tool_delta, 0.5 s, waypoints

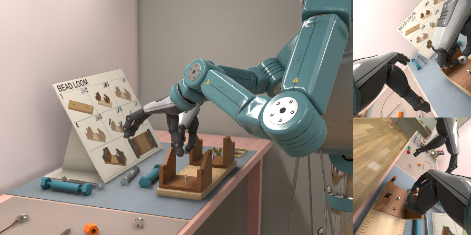R 21 370 1409, 0 100 0, -54 0 -84, 6, tips 18 33 106, 18 63 108, 6 44 63. L -52 318 1305, -18 98 11, 84 21 -50, 96, tips 15 24 116, 21 -117 118, 4 -118 119. Base. Camera 471, 0 19 98, 100 0 0

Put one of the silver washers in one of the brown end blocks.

R501500540500500500494t500505498i501496498m500500500 L500500500t500500500i500500500m500502500 B500500500
